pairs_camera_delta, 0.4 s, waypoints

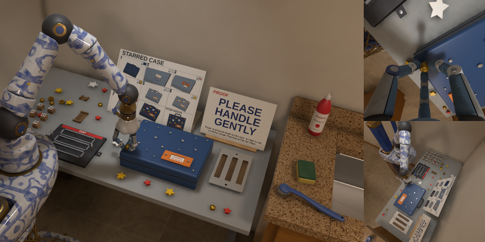R -216 97 1605, -10 77 63, 98 -4 20, 18, tips 0 -17 147, 15 9 146, -14 8 147. Base. Camera 1215, 9 -77 -63

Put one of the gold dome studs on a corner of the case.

position x=+0 y=+0 z=+4 rotation rx=+0.0 ry=+0.1 rz=-0.1 grip=-15 thumb thumb_x=+0 thumb_y=+2 thumb_z=-1 index index_x=-3 index_y=-2 index_z=-2 middle middle_x=+4 middle_y=-2 middle_z=-2 | base forward=+0 left=+0 turn_left=+0.0
